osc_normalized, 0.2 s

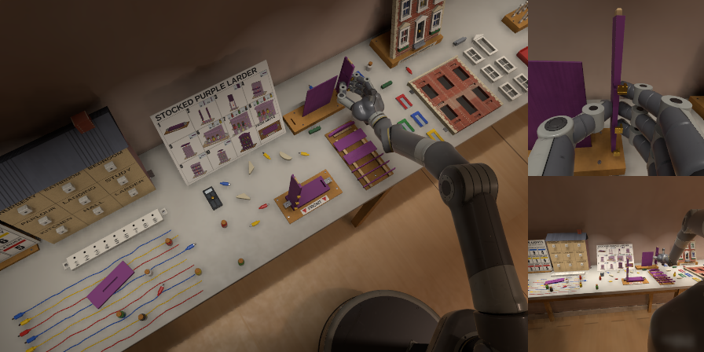R 721 -650 133, 84 -51 -18, -52 -85 0, 1, tips 0 -15 175, 30 9 177, 0 9 178, -30 10 178. Base. Camera 524 227 1300, 20 -33 -92, -84 -54 0

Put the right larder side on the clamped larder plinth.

[-0.081, 0.050, 0.040, 0.000, 0.000, 0.000, 1.00, 0.000, 0.000, 0.000, 0.000, 0.000, 0.000, 0.000, 0.000, 0.000, 0.000, 0.000, 0.000, 0.000, 0.000, 0.000]
